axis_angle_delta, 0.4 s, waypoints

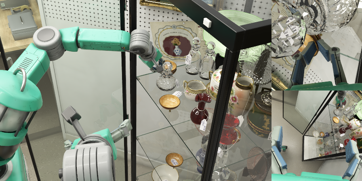R 295 -86 698, 26 82 -51, 95 -14 26, 116. L 699 455 429, 52 23 -82, -81 -18 -56, 5. Base. Camera 187 -604 1233, 28 73 -62, 94 -35 0

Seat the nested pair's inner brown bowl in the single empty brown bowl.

right position: 0.0 0.0 0.0
left position: -1.5 -2.0 10.5; rotation: -0.49 0.87 0.04 0.7; gripper: 0.0
base: 0.0 0.0 0.0
